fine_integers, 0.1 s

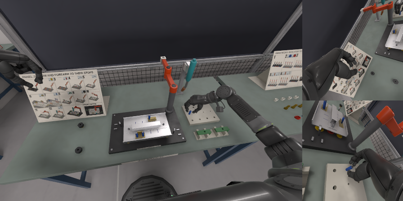R 457 -331 57, 5 8 -100, 50 86 9, 22, tips 15 28 124, 23 65 125, 6 66 126, -10 40 66, -21 39 60. L 452 358 371, 0 0 -100, -82 57 0, 12, tips 15 -33 125, 24 -60 126, 6 -61 125, -10 -40 66, -22 -39 60. Base. Head -9 47. Camera 71 -12 616, 67 -11 -73, -15 -99 0
45723,-33063,5673,8134,30062,1329,2211,1506,2847,12441,2341,6538,12525,589,6576,12561,-971,4024,6603,-2125,3929,5974,45189,35845,37126,-14491,27840,0,1243,1476,-3305,12481,2384,-6036,12554,629,-6060,12480,-968,-3993,6597,-2154,-3880,5985,0,0,0,-1554,8194

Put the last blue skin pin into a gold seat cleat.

45746,-33092,5520,8143,30057,1313,2103,1514,2993,12440,2331,6494,12588,588,6423,12562,-981,4025,6538,-2103,3931,5987,45185,35855,37126,-14494,27848,-12,1228,1479,-3330,12475,2382,-6041,12553,627,-6065,12478,-971,-3985,6597,-2118,-3894,5902,-10,-1,2,-1554,8191
